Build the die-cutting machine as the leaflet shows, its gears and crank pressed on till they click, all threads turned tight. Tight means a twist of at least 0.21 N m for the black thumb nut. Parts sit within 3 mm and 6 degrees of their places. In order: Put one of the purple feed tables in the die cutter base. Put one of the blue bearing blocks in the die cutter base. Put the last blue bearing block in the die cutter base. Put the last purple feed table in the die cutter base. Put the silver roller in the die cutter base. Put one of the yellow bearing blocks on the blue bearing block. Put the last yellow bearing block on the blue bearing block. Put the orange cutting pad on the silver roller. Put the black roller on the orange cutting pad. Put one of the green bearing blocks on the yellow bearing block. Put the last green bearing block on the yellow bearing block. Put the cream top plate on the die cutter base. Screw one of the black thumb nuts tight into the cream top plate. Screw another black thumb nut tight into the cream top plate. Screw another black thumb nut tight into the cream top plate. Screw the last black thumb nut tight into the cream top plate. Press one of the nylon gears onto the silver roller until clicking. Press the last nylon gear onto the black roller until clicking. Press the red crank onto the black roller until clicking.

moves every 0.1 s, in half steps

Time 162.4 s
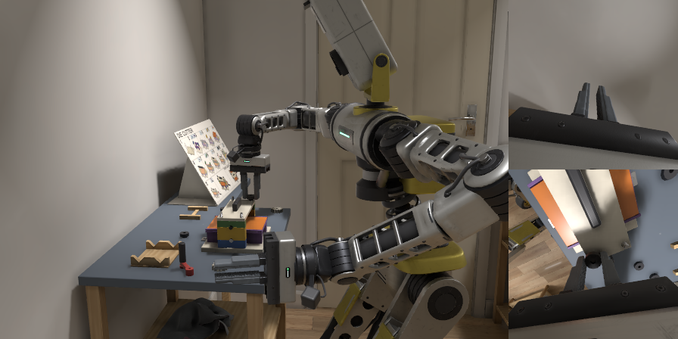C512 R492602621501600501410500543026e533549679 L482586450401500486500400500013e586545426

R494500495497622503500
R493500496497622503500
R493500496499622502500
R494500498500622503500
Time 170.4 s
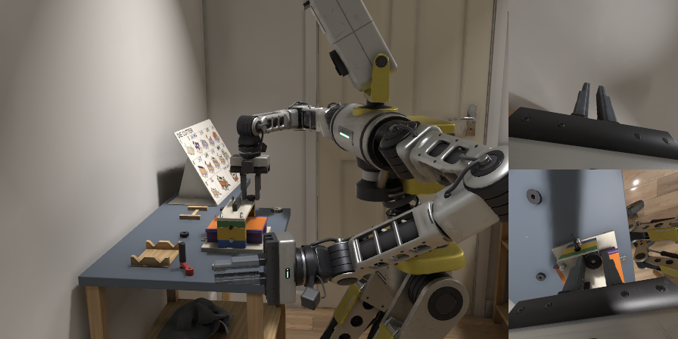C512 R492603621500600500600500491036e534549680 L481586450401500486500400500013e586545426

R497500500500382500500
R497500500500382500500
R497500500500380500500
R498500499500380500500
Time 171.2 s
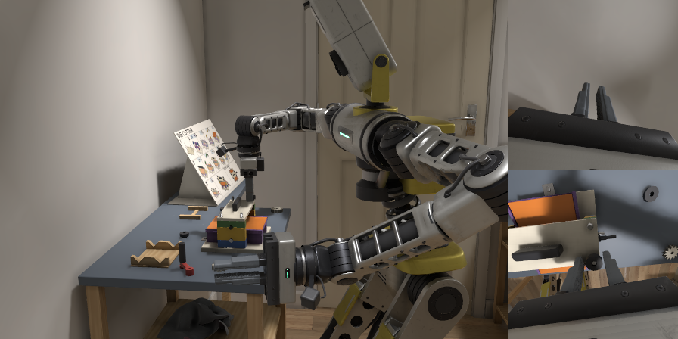C512 R491603620500600500491500600033e533550679 L481586450401500486500400500013e586545426

R500500497499380502500
R500500497499382502500
R501500498500382500500
R501500498500380500500
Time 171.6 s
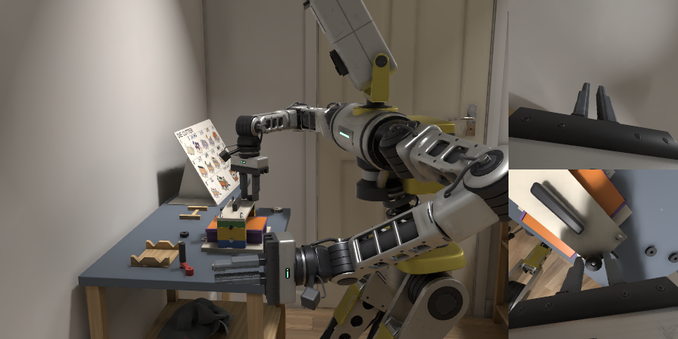C512 R491603620500600500417500556033e533550679 L481586450401500486500400500013e586545426

R501500498500380500500
R503500500500382500500
R503500500500382500500
R502500501500390500500
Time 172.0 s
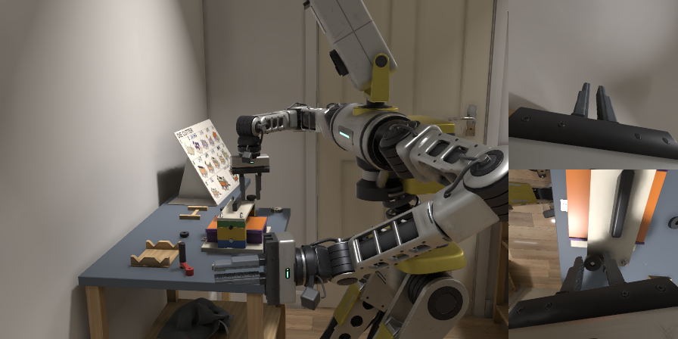C512 R492603620500600500404500473033e533550679 L481586450401500486500400500013e586545426

R500500500500430500500
R500500500500474500500
hold
R500500500500500500500
hold
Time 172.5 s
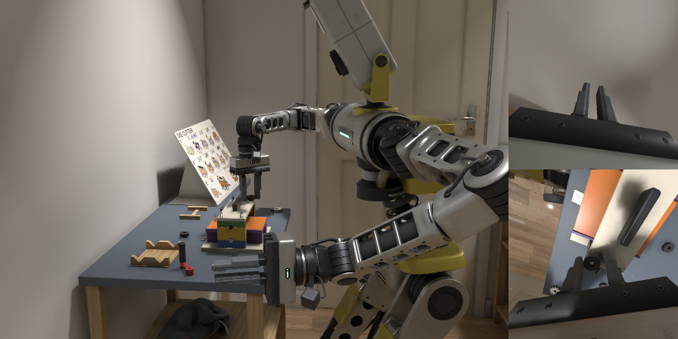C512 R492603620500600500412500453033e533550679 L481586450401500486500400500013e586545426

R500500500500508500467
R500500500500544500500e499492502
R500500500500584500500
R497498500500604500500
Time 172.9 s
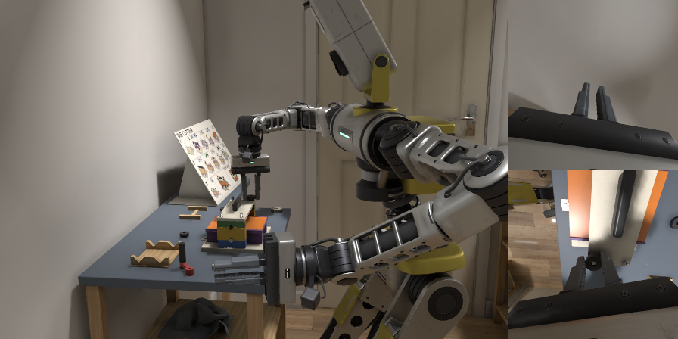C512 R492603620500600500400500493026e533549679 L481586450401500486500400500013e586545426

R494500501500608500500
R494500501500610500500
R496500502502610501500
R496500502502608501500
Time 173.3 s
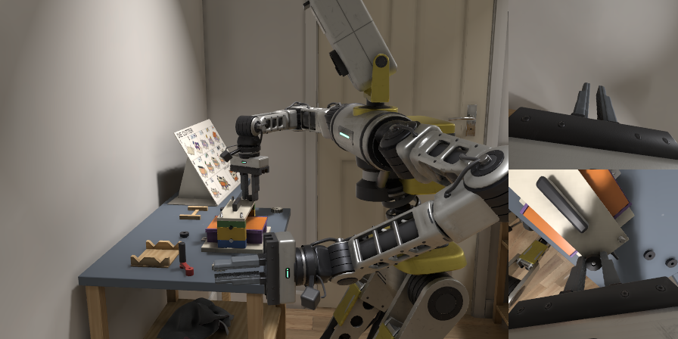C512 R492603620500600500426500567025e533550679 L481586450401500486500400500013e586545426

R499500502502608501500
R499500502502608501500
R499500502502608501500
R502500501500608500500
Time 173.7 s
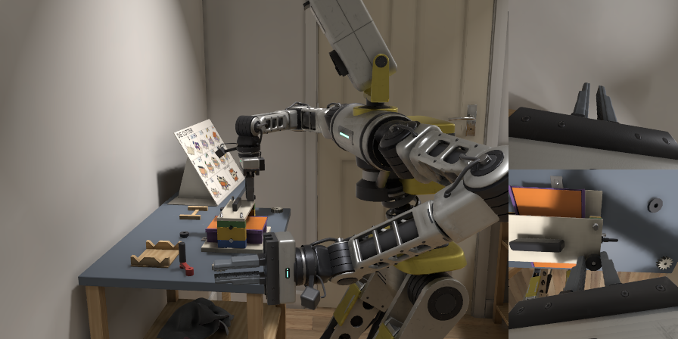C512 R491603621500600500496500600025e533550679 L481586450401500486500400500013e586545426

R502500501500608500500
R503500500500608500500
R501500498500608500500
R503500497500608500500e497494500
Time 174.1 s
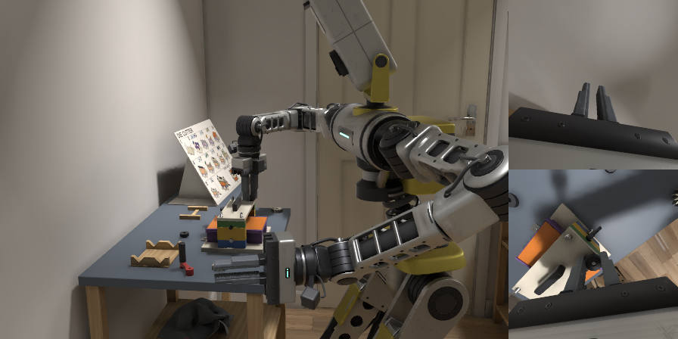C512 R492603621500600500569500573025e534550680 L481586450401500486500400500013e586545426

R503500497500602500500
R501500496500564500500
R501500496498524499500
hold
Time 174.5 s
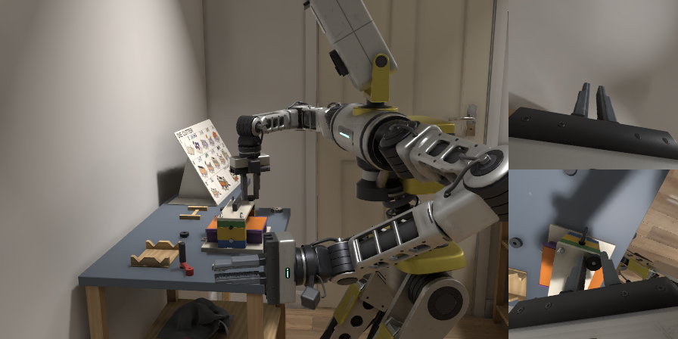C512 R492603621500600501591500541025e534549680 L481586450401500486500400500013e586545426

hold
R501500496498546499500
R501500496500584500500
R501500496499564502500
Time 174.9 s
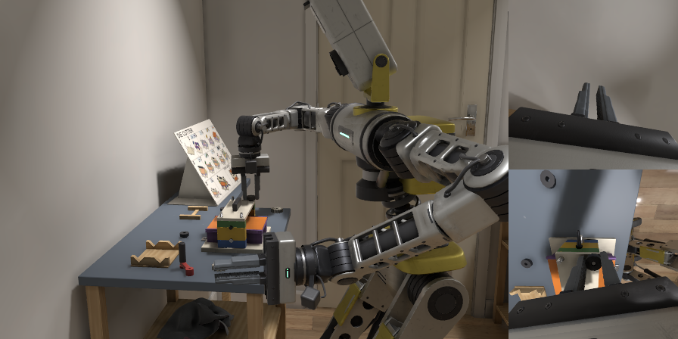C512 R492603621500600501600500505025e534549680 L481586450401500486500400500013e586545426

R499500494499524502500
hold
hold
R499500494499534502500
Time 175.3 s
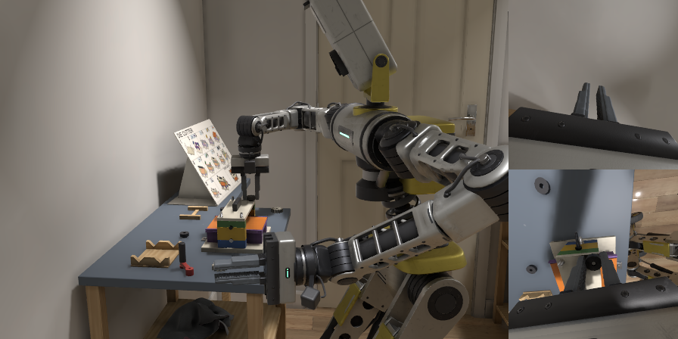C512 R492603621500600501600500497025e534549680 L481586450401500486500400500013e586545426

R499500494499564502500
R499500494499550502500
R499500494499520502500
hold
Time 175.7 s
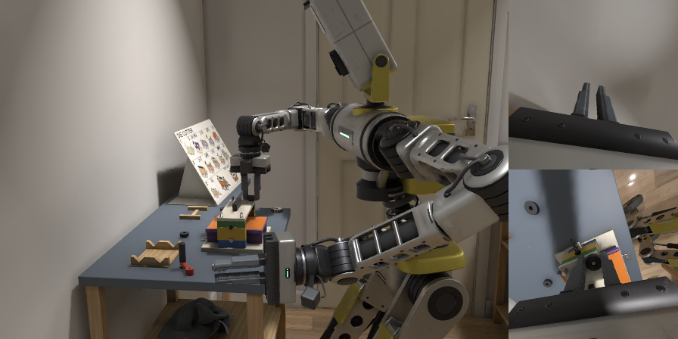C512 R492603621501600501595500468025e534549680 L481586450401500486500400500013e586545426

hold
R497500495499448502510
R497500495499398502508
R497500495499378502500
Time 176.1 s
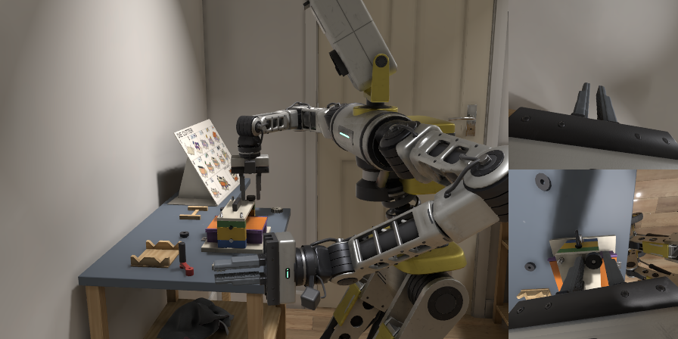C512 R492603621500600500599500514033e533550680 L481586450401500486500400500013e586545426

R497500500500376500500
R497500500500378500500
R498500499500378500500
R498500499500378500500e499496502
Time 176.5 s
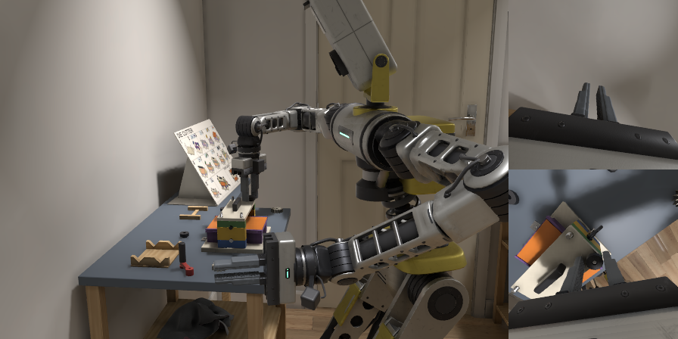C512 R492603621500600500550500586033e533550679 L481586450401500486500400500013e586545426

R498500499500378500500
R498500499500378500500
R501500498500378500500
R501500498500378500500
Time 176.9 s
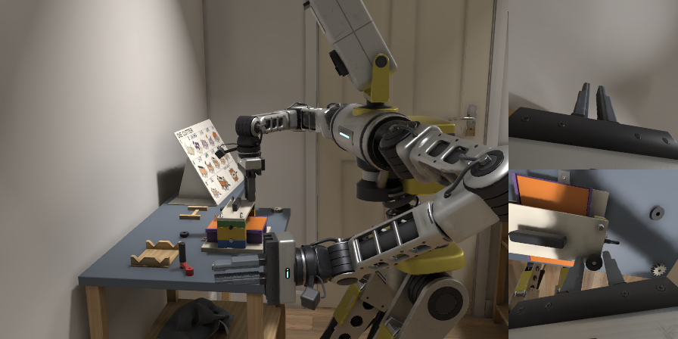C512 R491603620500600500464500593033e533550679 L481586450401500486500400500013e586545426

R501500498500378500500
R500500497500378500500
R501500498500378500500
R501500498500378500500e499492502
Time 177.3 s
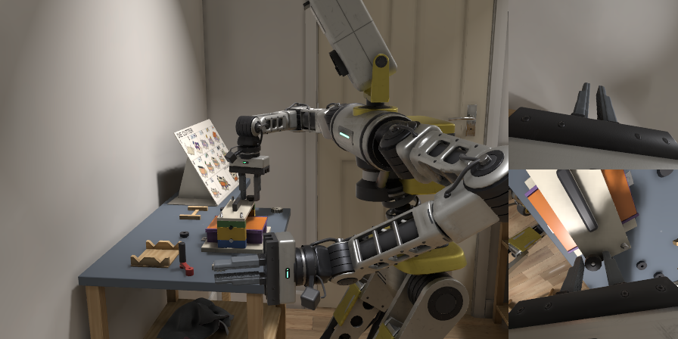C512 R492603620500600500404500529033e532550679 L481586450401500486500400500013e586545426

R503500500500380500500
R503500500500380500500
R503500500500378500500
R502500501500378500500
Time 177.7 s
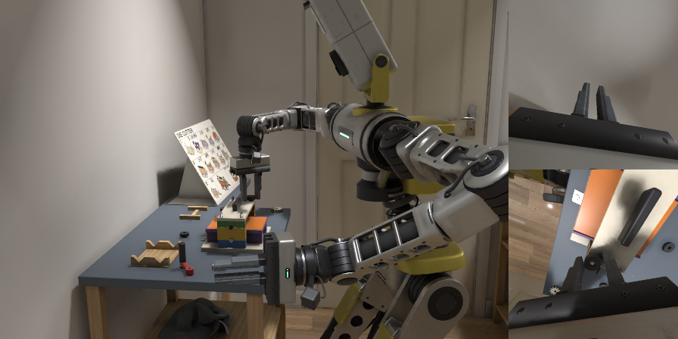C512 R492603620500600500417500444033e533549679 L481586450401500486500400500013e586545426

R502500501500378500500
R502500501500378500500
R502500501500378500500
R502500501501378498500
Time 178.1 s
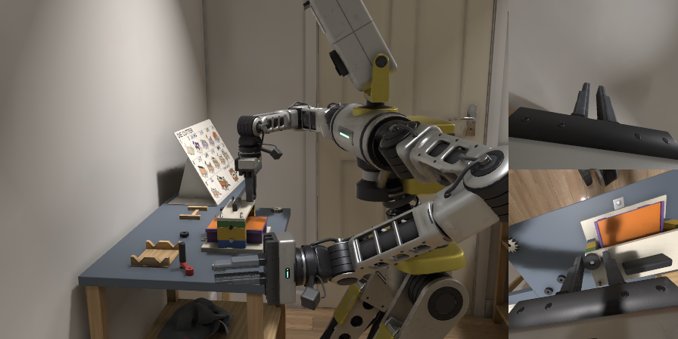C512 R492603620500600500492500400033e533549680 L481586450401500486500400500013e586545426

R500500503501378498500
R499500502500378500500
R499500502500386500500
R499500502500428500500
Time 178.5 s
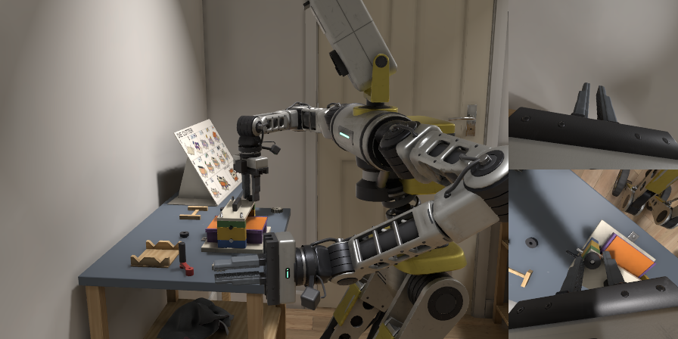C512 R492603620500600500569500428033e533550680 L481586450401500486500400500013e586545426

R500500500500474500500
R500500500500496500500
hold
hold
R500500500500512500467
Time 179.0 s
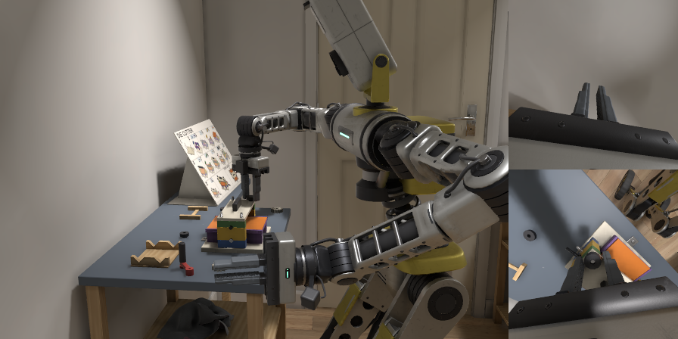C512 R492603620500600500572500431033e533550680 L481586450401500486500400500013e586545426

R500500500500520500500
R500500500500514500500
hold
R503500500500502500500
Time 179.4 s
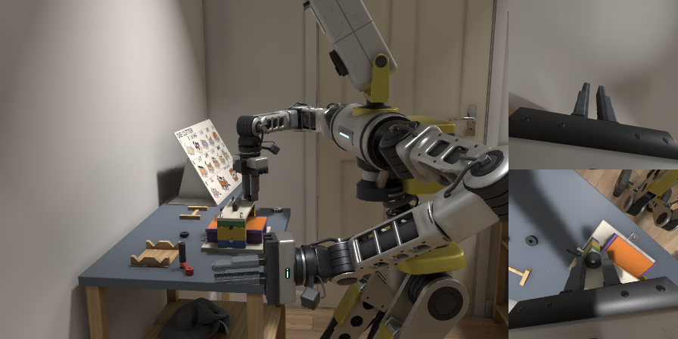C512 R492603621500600500566500425026e533550680 L481586450401500486500400500013e586545426

hold
hold
hold
R501500498500546500500
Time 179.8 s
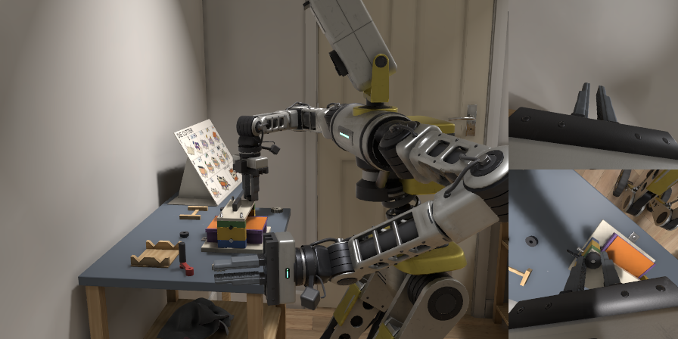C512 R492603621500600500563500422026e534550680 L481586450401500486500400500013e586545426

R503500497500586500500e496494499
R503500497500566500500
hold
R503500497500504500500
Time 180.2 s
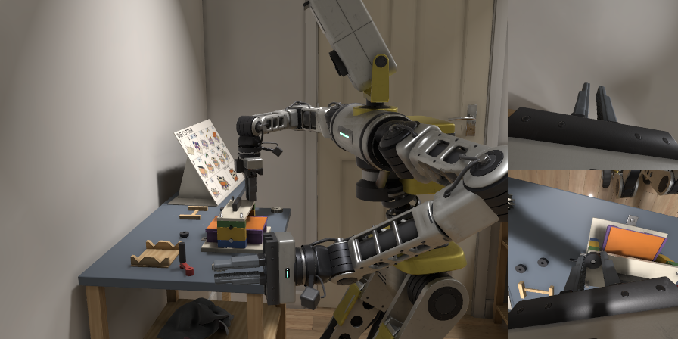C512 R492603621500600500529500404026e533549680 L481586450401500486500400500013e586545426

hold
R503500497500508500500
R503500497500546500500
R503500497500582500500
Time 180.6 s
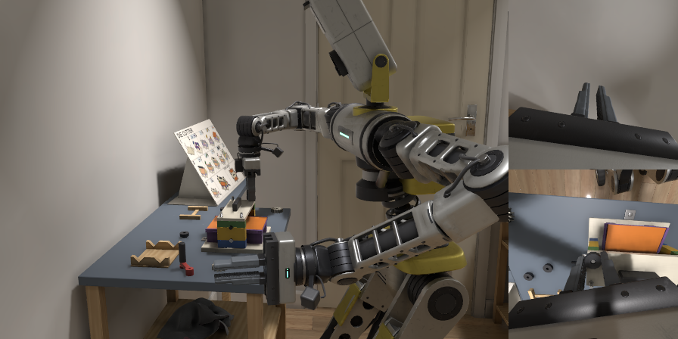C512 R492603621500600500507500400026e533549680 L481586450401500486500400500013e586545426

R502500494500564500500
hold
R502500494500504500500
hold
